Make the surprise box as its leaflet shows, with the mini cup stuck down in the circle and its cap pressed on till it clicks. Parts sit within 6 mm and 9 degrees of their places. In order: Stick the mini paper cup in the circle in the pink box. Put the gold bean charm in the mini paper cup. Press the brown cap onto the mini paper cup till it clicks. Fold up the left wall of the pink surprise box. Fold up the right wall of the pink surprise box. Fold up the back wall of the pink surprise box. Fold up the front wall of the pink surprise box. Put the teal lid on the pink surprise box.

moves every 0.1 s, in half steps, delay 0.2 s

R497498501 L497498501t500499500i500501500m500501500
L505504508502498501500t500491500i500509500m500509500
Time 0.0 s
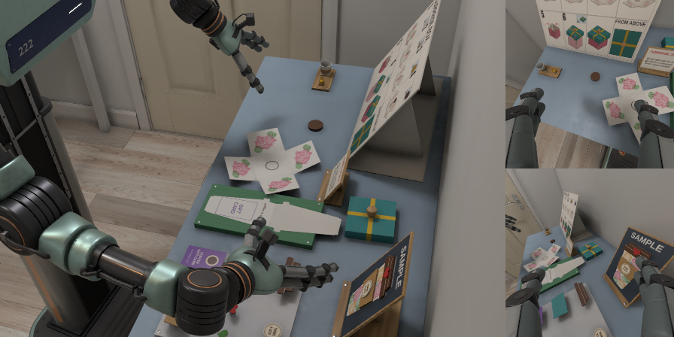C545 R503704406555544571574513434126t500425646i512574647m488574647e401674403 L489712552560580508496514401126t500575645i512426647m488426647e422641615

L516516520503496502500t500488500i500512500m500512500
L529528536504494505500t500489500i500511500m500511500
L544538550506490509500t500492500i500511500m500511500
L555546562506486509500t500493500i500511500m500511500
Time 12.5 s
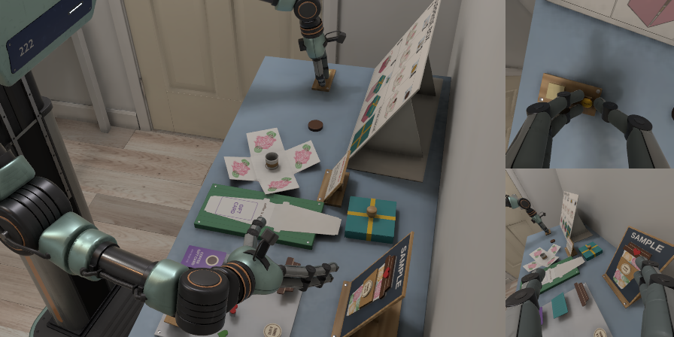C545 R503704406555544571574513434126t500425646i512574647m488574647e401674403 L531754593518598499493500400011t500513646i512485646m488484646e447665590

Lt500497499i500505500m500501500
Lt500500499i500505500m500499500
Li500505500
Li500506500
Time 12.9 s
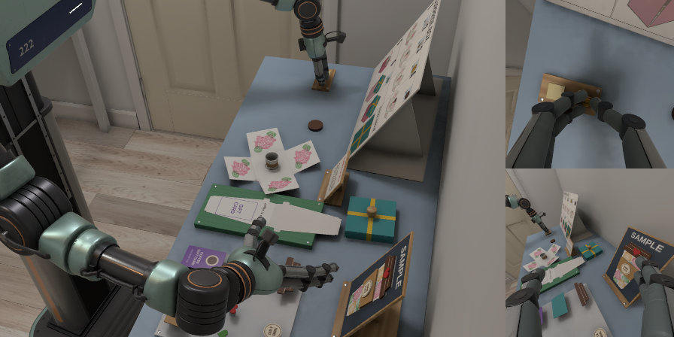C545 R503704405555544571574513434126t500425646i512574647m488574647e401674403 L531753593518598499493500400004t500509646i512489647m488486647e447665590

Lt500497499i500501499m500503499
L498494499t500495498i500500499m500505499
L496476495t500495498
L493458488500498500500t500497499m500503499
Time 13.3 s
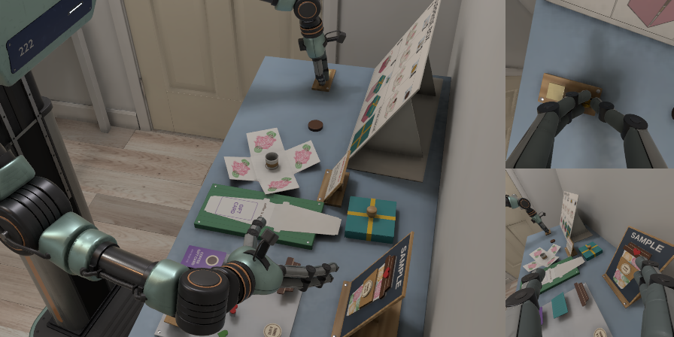C545 R503704406555544571574513434126t500425646i512574647m488574647e401674403 L531753593518598499493500400002t500509645i512494646m488486647e447665590

L479458463500494500500i500501500
L462468433500488500500
L461482427500486500500t500500502i500503501m500503501
L478492460
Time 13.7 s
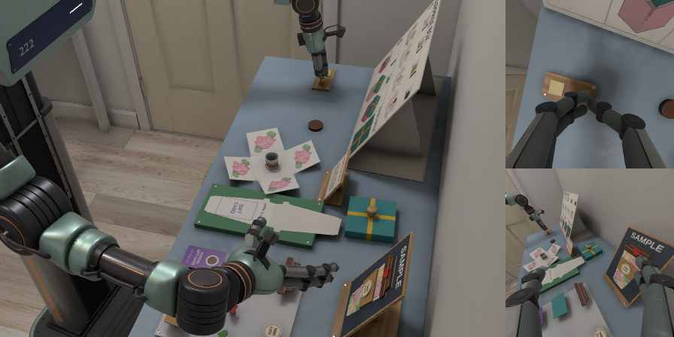C545 R503704406555544571574513434126t500425646i512574647m488574647e401674403 L528747588517598500496500400000t500505644i512493646m488489646e442662596

Lt500500501i500502500m500503501
Lm500505500
L497498501500500500500t500497499i500503499m500501500
Lt500495498i500504498m500502499
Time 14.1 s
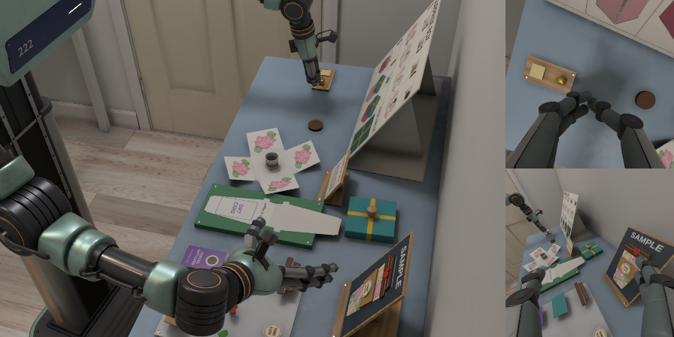C545 R503704405555544571574513434126t500425646i512574647m488574647e401674403 L524745581518598501501500400000t500506646i512495647m488492647e440663596

Lt500496499
L498496499t500498499i500503499m500500499
hold
hold
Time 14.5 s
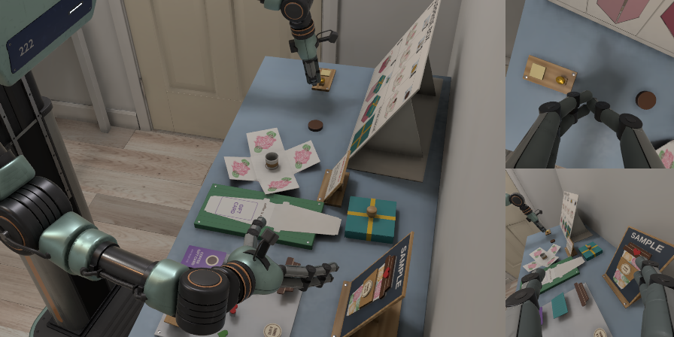C545 R503704406555544571574513434126t500425646i512574647m488574647e401674403 L524745581518598501502501400000t500504645i512496647m488494646e440663596

Lt500498499m500501500
hold
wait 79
L502498508501510503500
L505498518501520506500t500501499i500500499m500499500
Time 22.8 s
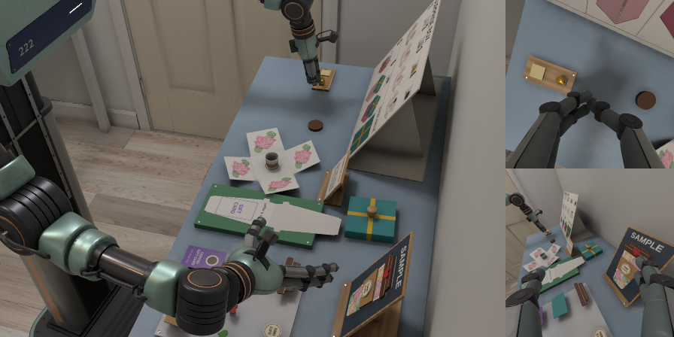C545 R503704406555544571574513434126t500425646i512574647m488574647e401674403 L524745581517598501501501400000t500504645i512496647m488493646e440663596

L510498525502526508500t500509500i500492500m500492500
L510496528502528511500t500514500i500489499m500487500
L510496528502530511500t500516500i500484500m500487500
L512498529502532511500t500511500
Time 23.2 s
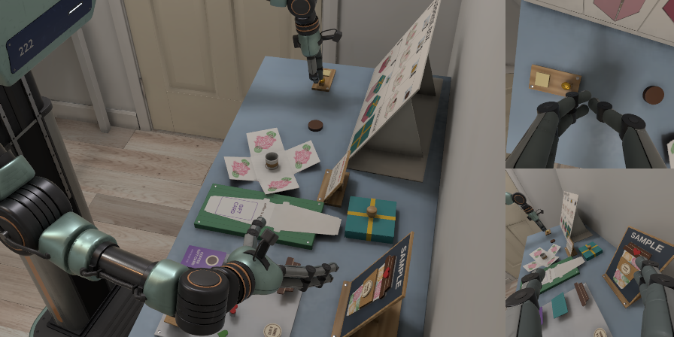C545 R503704406555544571574513434126t500425646i512574647m488574647e401674403 L526746585513599499487501401001t500509645i512492646m488490646e442663595

L510498528502532511500
L509496527502530511500
L508496524503524509500i500499500
L505498518503520507500
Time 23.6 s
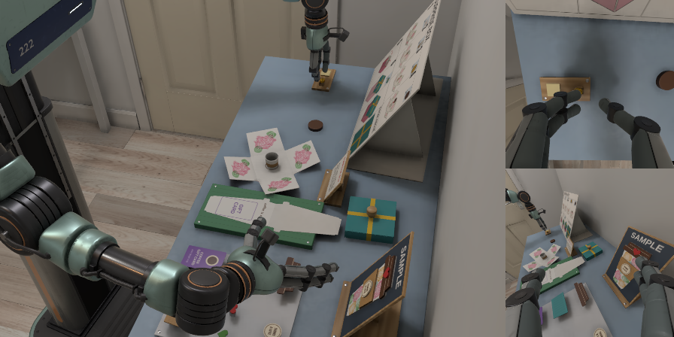C545 R503704406555544571574513434126t500425646i512574647m488574647e401674403 L529746592503600499463500407026t500522645i512479646m488479646e451663590

L502498508
hold
hold
hold
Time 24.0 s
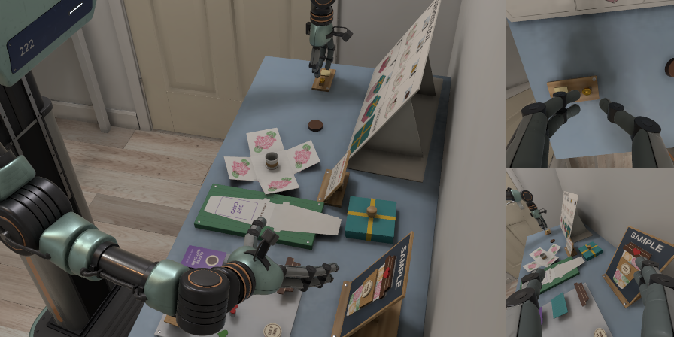C545 R503704406555544571574513434126t500425646i512574647m488574647e401674403 L530746594500600500455500411027t500523645i512478646m488479646e454662587

L501516498
L507534497t500497500i500504500m500503500
L506540494t500496500i500505500m500504500
L500532496t500496500m500504500
L497518498t500496500i500505500m500504500
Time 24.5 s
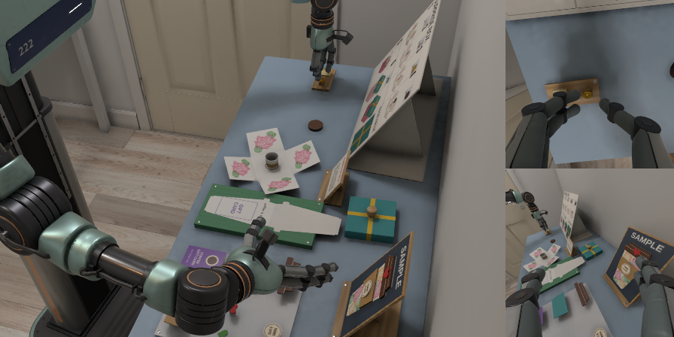C545 R503704406555544571574513434126t500425646i512574647m488574647e401674403 L531751594500600500455500411024t500521645i512480647m488480646e458664582

Lt500496500i500505500m500504500
Lt500496500i500505500m500504500
Lt500496500i500505500m500504500
Lt500496500i500505500m500504500
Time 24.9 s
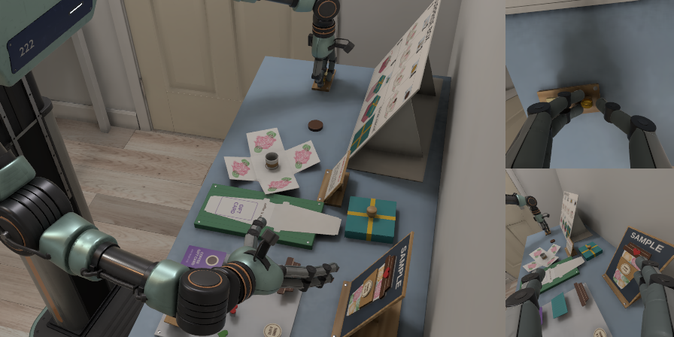C545 R503704406555544571574513434126t500425646i512574647m488574647e401674403 L531754594500600500455500411014t500516645i512486647m488485646e459664580

Lt500496500i500505500m500504500
Lt500501500i500505500m500502500
Li500505500m500499500
Lt500497499i500502499m500502499
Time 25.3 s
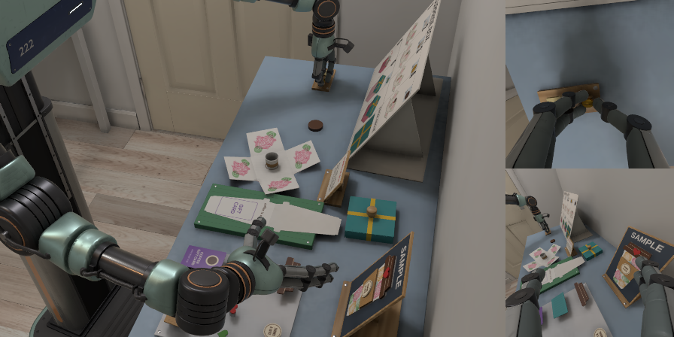C545 R503704405555544571574513434126t500425646i512574647m488574647e401674403 L531754594500600500455500411006t500513646i512491647m488488647e459664580

Lt500495499m500503499
L496494500
L497476498i500501499
L492458490500498500500i500502499
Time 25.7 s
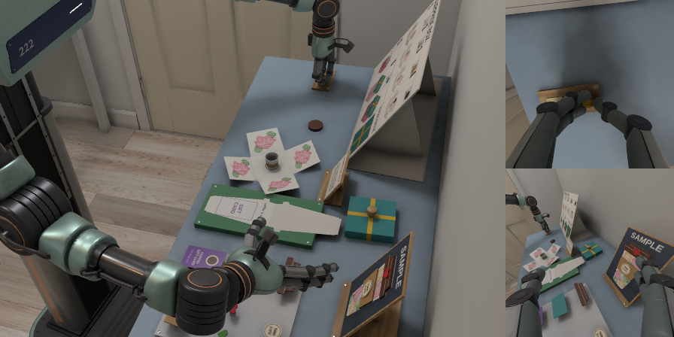C545 R503704406555544571574513434126t500425646i512574647m488574647e401674403 L531754594500600500455500411005t500513645i512493647m488488647e459664580

L479458463500490500500m500504499
L462468433500482500500
L452480412500476500500
L445488398500474500500m500505498
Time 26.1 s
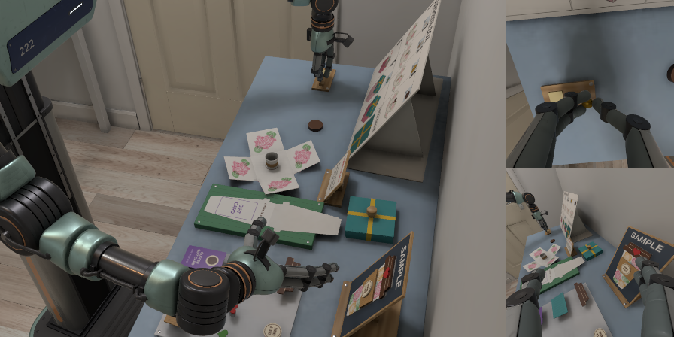C545 R503704406555544571574513434126t500425646i512574647m488574647e401674403 L530748590500600500457500410005t500512645i512493646m488488647e454664585

L445494393500472500500t500496498i500502499
L447494394498472499500
L445492393497472501500
L443492394499472502500
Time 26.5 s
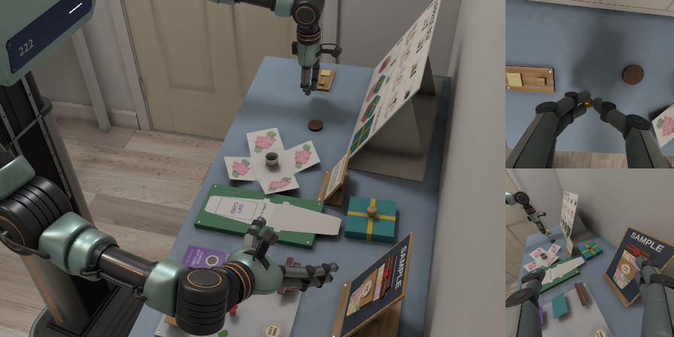C545 R503704405555544571574513434126t500425646i512574647m488574647e401674403 L518746568500600501477501403004t500512645i512493646m488488647e441671586

L444492395499472502500
L446494396500472500500
L445494393500472500500
L446494396500472500500
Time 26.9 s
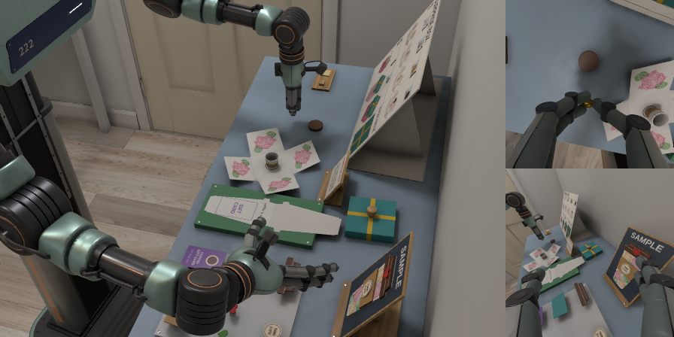C545 R503704405555544571574513434126t500425646i512574647m488574647e401674403 L506744545500600500497500400004t500512645i512494646m488488647e432680576

L445492398500472500500
L448492404499474502500
L457494420499480502500t500496499i500501500m500506498
L473496447500486500500
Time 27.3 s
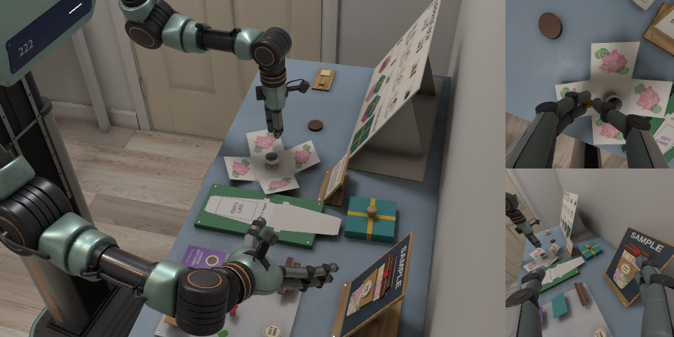C545 R503704405555544571574513434126t500425646i512574647m488574647e401674403 L495743523500600500518500402004t500512645i512494646m488488647e422688556

L486498474
L494500494i500500501m500505498
Lt500497499
hold
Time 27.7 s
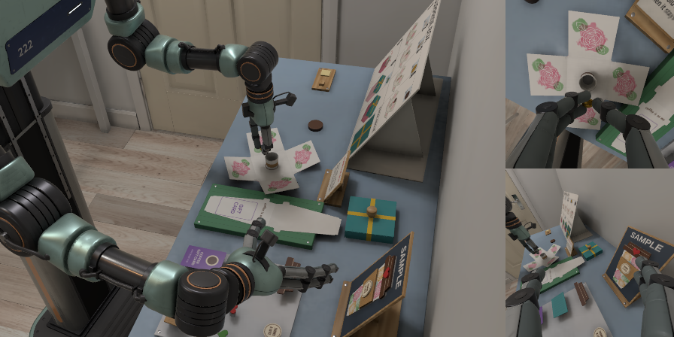C545 R503704405555544571574513434126t500425646i512574647m488574647e401674403 L490743513500600500526500404004t500512645i512494646m488488647e418690548

Li500500499
hold
hold
L499500502
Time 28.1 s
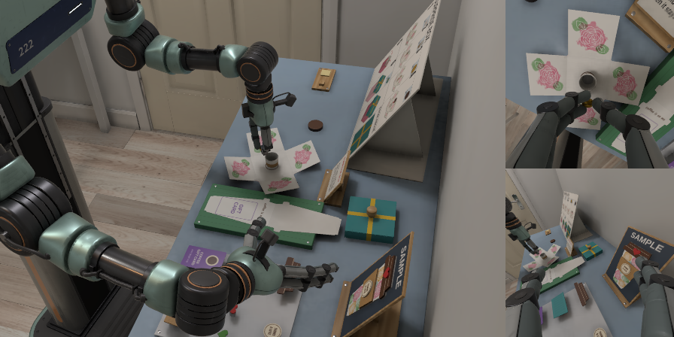C545 R503704405555544571574513434126t500425646i512574647m488574647e401674403 L490743514500600500526500404004t500512645i512493647m488488647e418690548

hold
hold
hold
L516508508
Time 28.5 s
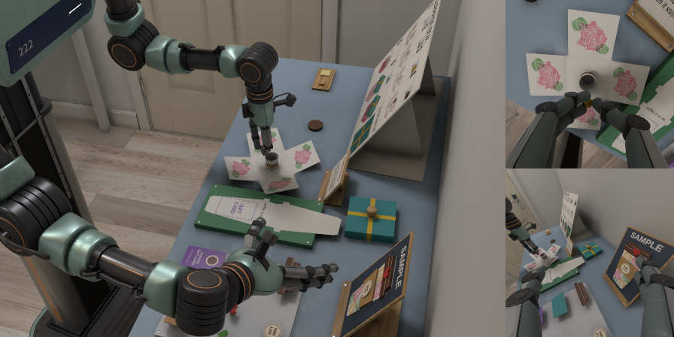C545 R503704405555544571574513434126t500425646i512574647m488574647e401674403 L490743514500600500526500403004t500512645i512493646m488488647e418690548

L530520512500498500500
L528524511
L515524507m500503499
L503514502t500499500m500501500
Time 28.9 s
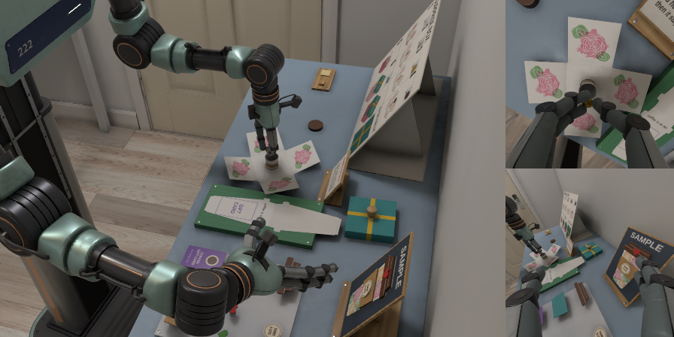C545 R503704405555544571574513434126t500425646i512574647m488574647e401674403 L494747515500600500527500404004t500512645i512493646m488488647e422689549

Lt500501500i500499500m500499500
Lt500502500i500498500m500498500
Lt500504500i500496500m500497500
Lt500505500i500495500m500496500
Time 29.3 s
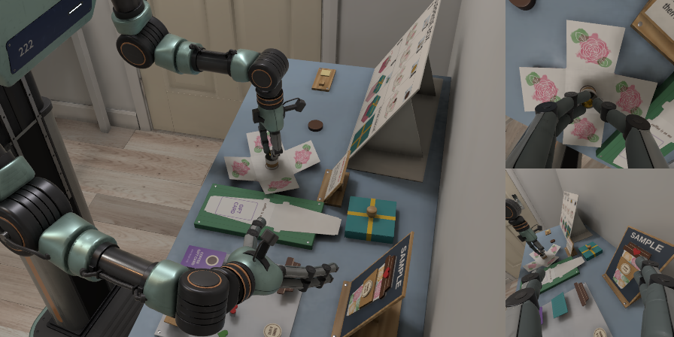C545 R503704405555544571574513434126t500425646i512574647m488574647e401674403 L495749516500600500527500404006t500513646i512493646m488487647e423689549

Lt500511500i500485501m500489500
Li500486501
Lm500493500
Li500495500
